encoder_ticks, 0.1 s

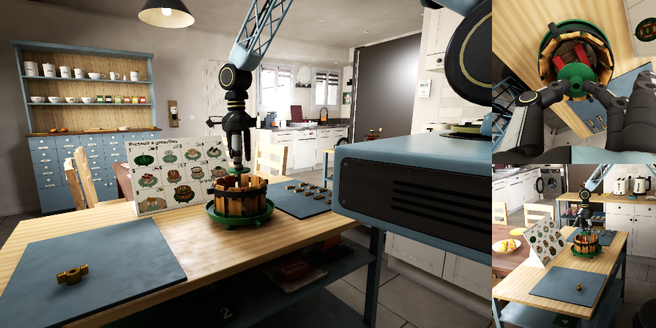R joints 11 36 15 107 -15 39 52, 698 4 199, 0 -1 -100, 78 -62 1, 20, tips 0 -19 175, 30 116 164, 0 25 178, -30 105 172. Torso joints 610. Camera 8 475 360, 79 -58 -19, -59 -81 -2
2177,2457,2224,3269,1872,2489,2638,20,0,-19,175,30,116,164,0,25,178,-30,105,172,610

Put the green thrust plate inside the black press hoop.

2176,2459,2223,3270,1871,2485,2638,6,0,11,160,30,121,160,0,-22,153,-30,110,168,610
